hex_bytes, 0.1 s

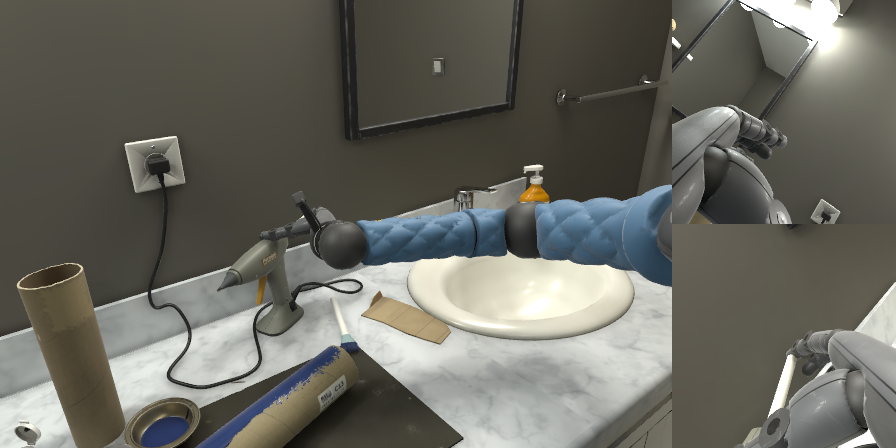R -104 347 816, -76 42 50, 52 -6 85, 96, tips 42 -9 121, 30 116 116, 6 114 118, -19 116 116. L -140 113 124, 13 3 99, 89 43 -13, 96, tips 17 13 122, 29 -106 124, 6 -107 125, -18 -107 121. Camera 515, -2 37 93, 100 5 0

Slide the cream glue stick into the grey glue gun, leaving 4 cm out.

8017F08058008008000AB800800800800800800800800800800800800800800800800800800000800800800800800800800800800800800800
